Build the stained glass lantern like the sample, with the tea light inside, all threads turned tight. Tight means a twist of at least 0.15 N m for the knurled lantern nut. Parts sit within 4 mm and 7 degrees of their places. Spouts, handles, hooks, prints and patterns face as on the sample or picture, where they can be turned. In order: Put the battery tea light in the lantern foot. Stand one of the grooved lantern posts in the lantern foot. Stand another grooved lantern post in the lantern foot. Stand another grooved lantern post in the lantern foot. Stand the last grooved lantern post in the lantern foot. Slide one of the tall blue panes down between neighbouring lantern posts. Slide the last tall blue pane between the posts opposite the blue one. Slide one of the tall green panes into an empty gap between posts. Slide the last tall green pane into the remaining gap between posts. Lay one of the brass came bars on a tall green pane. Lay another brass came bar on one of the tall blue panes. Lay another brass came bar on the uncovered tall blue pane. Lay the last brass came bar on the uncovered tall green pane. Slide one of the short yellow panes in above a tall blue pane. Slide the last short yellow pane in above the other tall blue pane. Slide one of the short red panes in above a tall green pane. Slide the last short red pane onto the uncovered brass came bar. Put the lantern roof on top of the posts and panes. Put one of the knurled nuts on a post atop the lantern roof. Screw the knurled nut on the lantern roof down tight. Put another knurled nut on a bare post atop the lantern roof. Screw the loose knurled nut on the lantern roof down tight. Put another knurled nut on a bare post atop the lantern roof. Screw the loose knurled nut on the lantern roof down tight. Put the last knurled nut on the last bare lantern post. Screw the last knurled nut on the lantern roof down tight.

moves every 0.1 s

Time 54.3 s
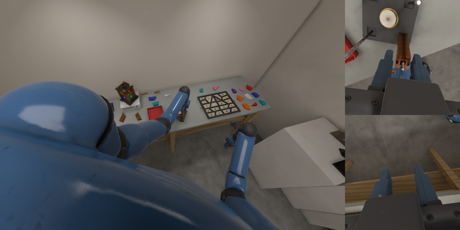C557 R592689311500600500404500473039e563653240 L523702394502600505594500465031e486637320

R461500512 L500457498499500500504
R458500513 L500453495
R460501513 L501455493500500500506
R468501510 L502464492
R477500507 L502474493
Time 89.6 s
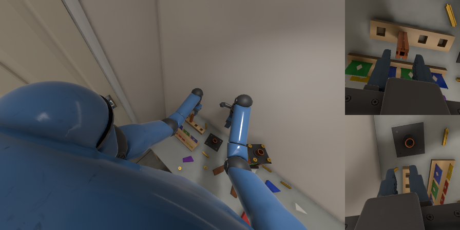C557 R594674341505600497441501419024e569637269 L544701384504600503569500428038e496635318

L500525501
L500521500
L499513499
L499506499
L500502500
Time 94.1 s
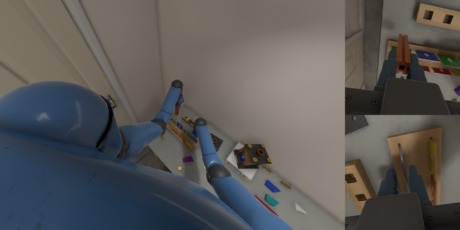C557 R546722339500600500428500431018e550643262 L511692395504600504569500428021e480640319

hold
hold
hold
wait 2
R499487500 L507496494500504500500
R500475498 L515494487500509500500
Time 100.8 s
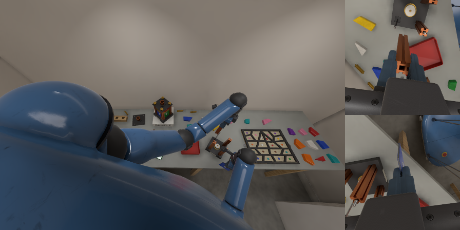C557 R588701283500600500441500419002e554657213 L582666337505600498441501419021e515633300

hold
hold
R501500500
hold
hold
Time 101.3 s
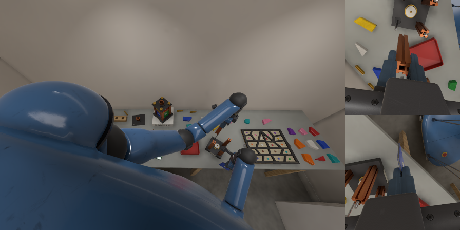C557 R587701283500600500441500419002e552657213 L581666337504600498441501419021e513633300

L502499502
L508499505
L511499506
L511499505
L506499503
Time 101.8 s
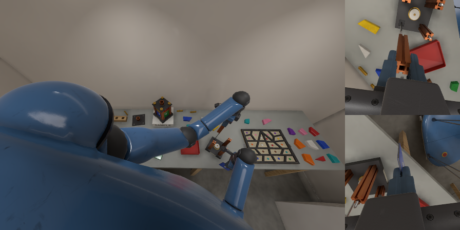C557 R587701283500600500441500419002e552657213 L586666339504600498441500419021e516630302

L501499501
hold
hold
L504501499
L508504498
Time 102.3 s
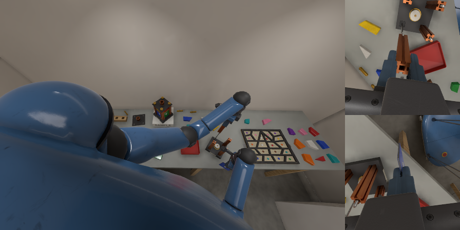C557 R588701283500600500441500419002e553657213 L587667339504600498441501419021e518629302

L507505498
L503505499
L500506500
L498506500
L498503500
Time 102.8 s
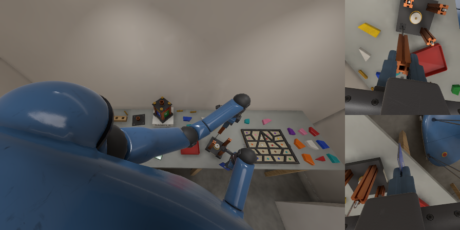C557 R588701283500600500441500419002e553657213 L588670339504600498441501419021e518629302

hold
hold
hold
hold
L500499500
hold
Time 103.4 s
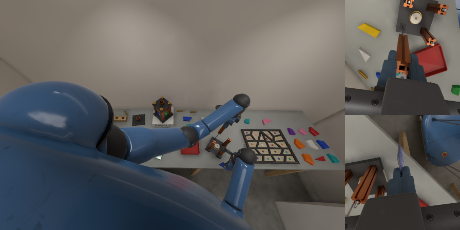C557 R588701283500600500441500419002e553657213 L588670339504600498441501419021e518629302

hold
L500509500
L500520500
L500530500
L500537500
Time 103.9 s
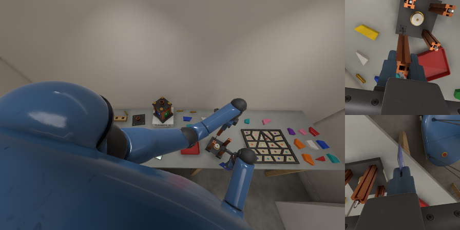C557 R588701283500600500441500419002e553657213 L589681339504600498441500419021e517630301

L500540499
L500540499
L500539500
L500536500
L500526500
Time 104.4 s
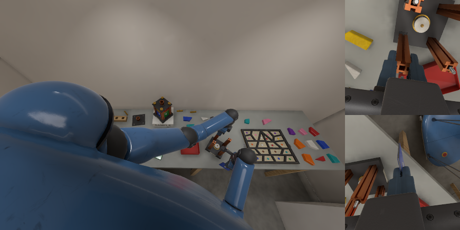C557 R588701283500600500441500419002e553657213 L589703339504600498441500419021e518629301

L500516500
L500510500
L500507500
L500503500
hold
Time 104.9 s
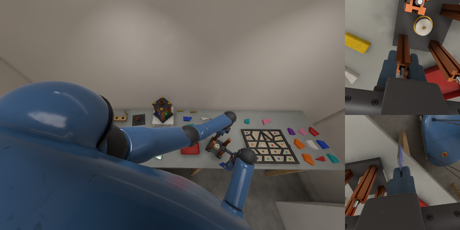C557 R588701283500600500441500419002e553657213 L589707339504600498441501419021e519628302

hold
L499500500500501500510
hold
hold
hold
hold
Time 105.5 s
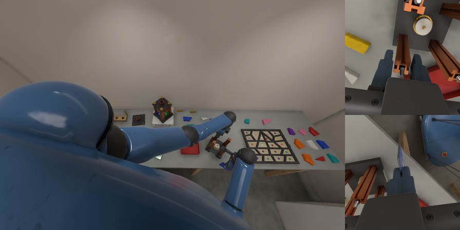C557 R588701283500600500441500419002e553657213 L589707339504600498441501420031e519628302

hold
hold
hold
R509495506 L500489499
R520490514 L500476500
R531486522 L500465502
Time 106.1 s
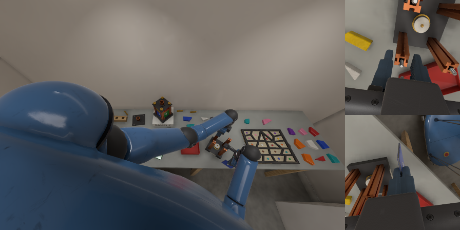C557 R594698287500600500441500419002e555657217 L589700339504600498441501420031e518630302

R537483527 L500459507
R539480530 L497469522
R538478532 L491484537500500500497
R535477535 L476495536
R531476537 L462502527
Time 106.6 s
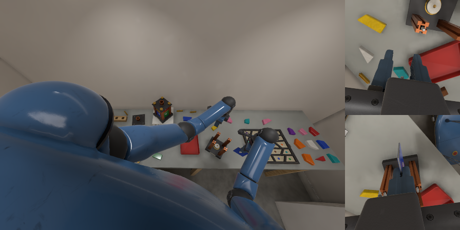C557 R614687305499600500441499419002e570652239 L581689353504600498441501420031e515628307

R521474540 L456511514
R510473543 L455518504
R494478543501500500500 L456524498500500501496
R478485540 L461526495
R463495531 L469522496
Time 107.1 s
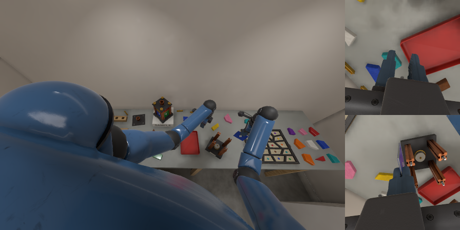C557 R612676328499600500441500419002e578641259 L558701355504600498441500420024e498642303

R455503521 L478516497
R460506513 L488508498
R470504508 L496503498
R485502503
hold
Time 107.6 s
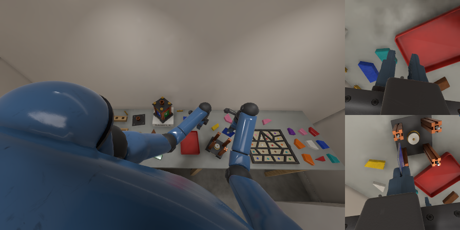C557 R597678333500600500441500419002e571642261 L554704354504600498441500420024e494645301

R500500500
hold
R500500500
R501503499501501501500
R502507499502501503500
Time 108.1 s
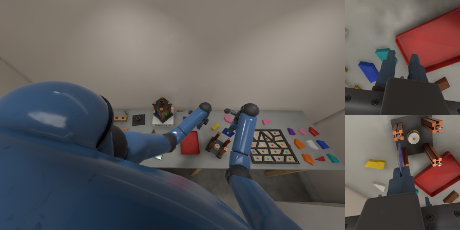C557 R597679333498600501440500420002e571642260 L554704354504600498441500420024e494645300

R502510499503500504500
R501511499503500503500
R501510498502500502500
R500508499
R500505500
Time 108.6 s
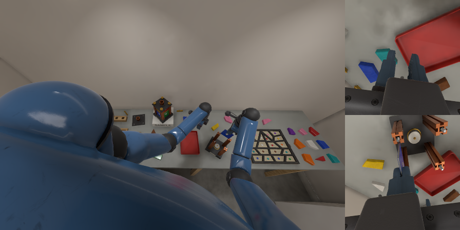C557 R597685333494600505440500420002e571644258 L554704354504600498441500420024e494645301

hold
R500500500
R501501499499500499500
R500503499498500498500
R498504501498500497500
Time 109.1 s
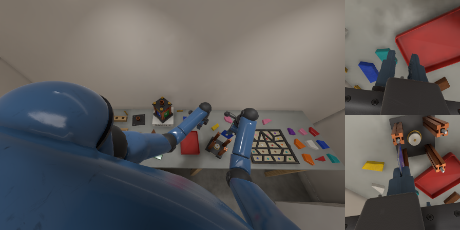C557 R597686333496600503440500420002e571644258 L554704354504600498441500420024e494645301

R498503501498500497500
hold
hold
hold
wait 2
R501500500
